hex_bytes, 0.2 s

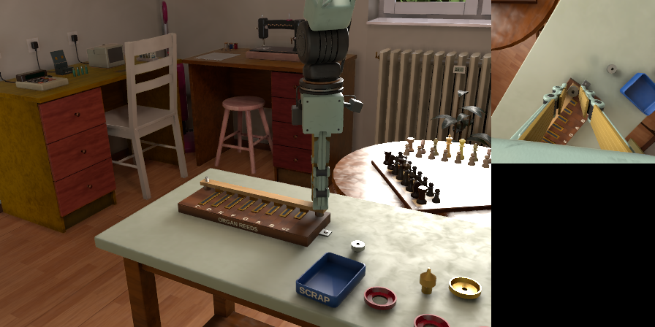R 146 490 1012, 0 100 0, -6 0 -100, 34. Base. Camera 1326, -2 37 93, 100 4 0

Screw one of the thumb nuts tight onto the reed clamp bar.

8007F97FD80B80342ACE8800800800
